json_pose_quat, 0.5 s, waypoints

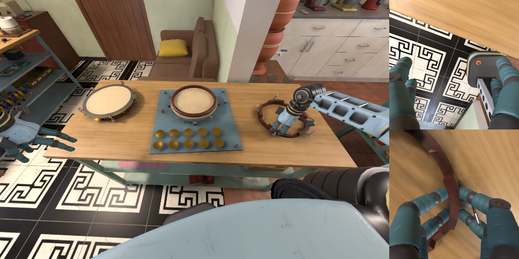R 353 -521 26, 0 0 -100, -57 82 -1, 8, tips 18 -12 129, 19 11 130, -19 12 130, -19 -12 130. L 461 386 152, 0 0 -100, 0 -100 0, 112, tips 19 66 131, 19 -66 131, -19 -66 131, -19 66 131. Base. Head -18 54. Camera 122 -23 549, 55 -17 -82, -30 -95 0
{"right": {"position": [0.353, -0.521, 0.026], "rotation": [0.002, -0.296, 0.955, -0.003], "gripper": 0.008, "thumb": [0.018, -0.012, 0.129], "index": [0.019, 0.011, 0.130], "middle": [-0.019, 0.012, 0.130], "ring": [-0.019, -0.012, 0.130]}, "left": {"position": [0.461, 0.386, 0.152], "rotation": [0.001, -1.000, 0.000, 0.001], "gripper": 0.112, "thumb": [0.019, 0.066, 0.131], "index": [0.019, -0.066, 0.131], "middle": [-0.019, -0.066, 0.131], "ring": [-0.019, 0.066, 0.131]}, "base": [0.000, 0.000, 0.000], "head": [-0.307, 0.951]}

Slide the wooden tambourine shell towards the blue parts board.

{"right": {"position": [0.294, -0.442, 0.026], "rotation": [0.002, -0.296, 0.955, 0.000], "gripper": 0.000, "thumb": [0.018, 0.004, 0.121], "index": [0.019, -0.014, 0.116], "middle": [-0.019, -0.013, 0.116], "ring": [-0.019, 0.014, 0.115]}}
